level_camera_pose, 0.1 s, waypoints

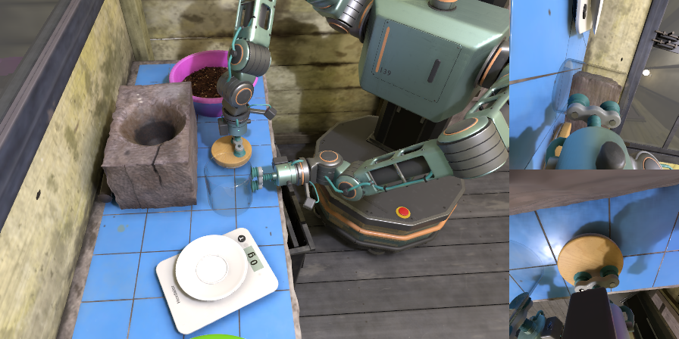R -47 731 732, 0 100 -1, -20 1 98, 0. L -9 696 586, -98 0 -19, 0 -100 1, 40. Camera 1322, 0 75 66, 100 0 0
R488683433500600499480501598000 L498674397402500481500400501040

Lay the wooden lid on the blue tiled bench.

R488685433500600499479501598000
